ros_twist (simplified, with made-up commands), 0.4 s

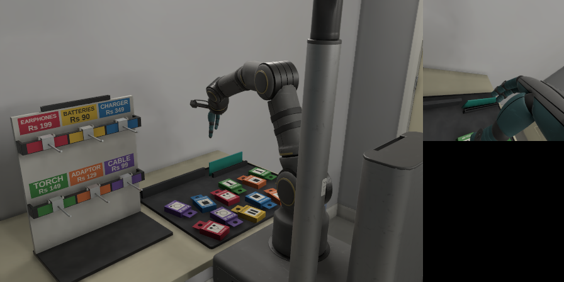R 581 -180 244, 16 2 -99, 64 -77 9, 65, tips 12 0 105, 18 78 105, 3 78 105. Base. Camera -415 714 682, 70 -63 -34, -67 -75 0

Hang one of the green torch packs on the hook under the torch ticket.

twist: {linear: {x: -0.022, y: -0.206, z: -0.129}, angular: {x: 0.10, y: 0.01, z: -0.46}}
gripper: {position: 0.065}
thumb: {thumb_x: 0.000, thumb_y: 0.000, thumb_z: 0.000}
index: {index_x: 0.000, index_y: 0.000, index_z: 0.000}
middle: {middle_x: 0.000, middle_y: 0.000, middle_z: 0.000}
cmd_vel: {linear: {x: 0.000, y: 0.000}, angular: {z: 0.000}}
